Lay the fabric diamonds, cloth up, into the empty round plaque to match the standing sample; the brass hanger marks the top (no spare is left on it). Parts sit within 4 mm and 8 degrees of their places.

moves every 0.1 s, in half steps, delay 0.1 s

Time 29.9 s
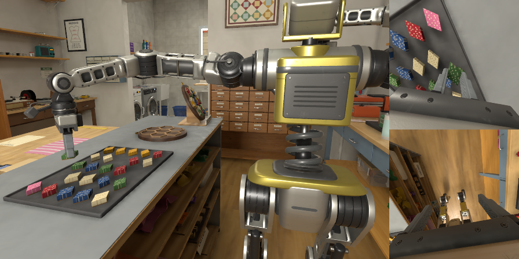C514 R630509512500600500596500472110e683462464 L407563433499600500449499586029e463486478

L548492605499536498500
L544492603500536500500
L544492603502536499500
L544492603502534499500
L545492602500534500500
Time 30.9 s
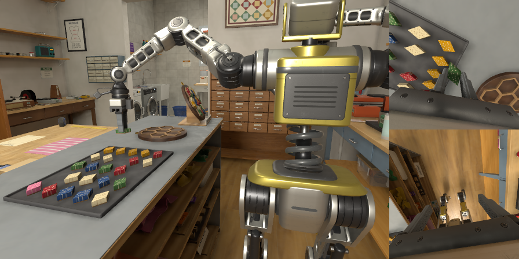C514 R630509512500600500596500472110e683461464 L432559489500600500513500599029e493464502

L542492602500534500500
L542492602502536499500
L544492603502536499500
L544492603500534500500
L545494602500534500500
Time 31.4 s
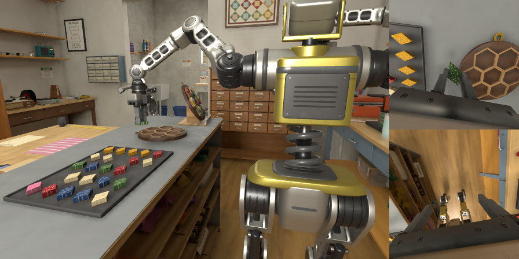C514 R630509512500600500596500472110e683461464 L444557516500600500544500590029e506463509

L544494600502534499500
L544492600502534499500
L542492602500534500500
L544494603500534500500
L544498600500534500500
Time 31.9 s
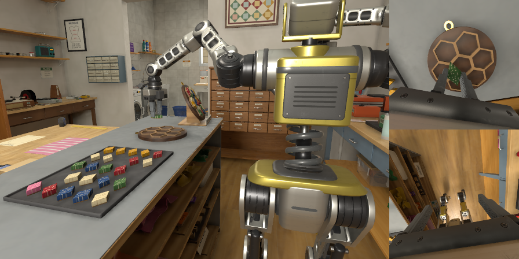C514 R630509512500600500596500472110e683462464 L456555543500600500570500571029e514468515

L539504591502534499500
L533510576502534499500
L521520552502534499500
L513526533503534500500
L505524516501526502500e491510502
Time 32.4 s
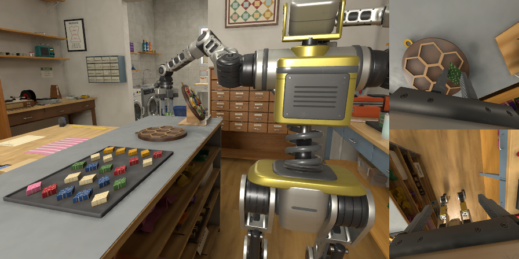C514 R630509512500600500596500472110e683462464 L465558563501600500589500545029e515477519

L501516504500514500500
L500508500500506500500
hold
hold
hold
